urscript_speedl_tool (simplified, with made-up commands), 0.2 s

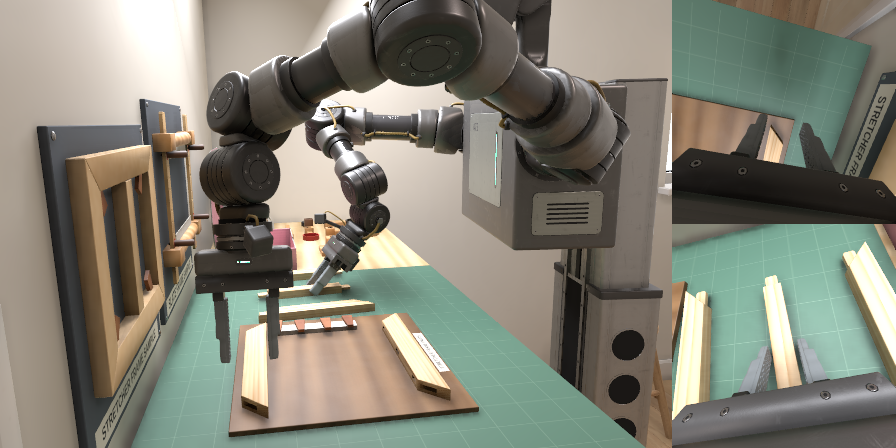R -60 370 1155, -63 76 -15, -22 0 97, 37. L -110 264 588, 3 98 -17, -99 0 -14, 45. Base. Camera 388, 0 19 98, 100 3 0

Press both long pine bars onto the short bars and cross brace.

right: speedl(in_tool([0.000, 0.000, 0.000, 0.00, 0.00, 0.00]), a=5)
right: rq_move(170)
left: speedl(in_tool([0.000, 0.000, 0.000, 0.00, 0.00, 0.00]), a=5)
left: rq_move(151)
set_base([0.000, 0.000, 0.00])
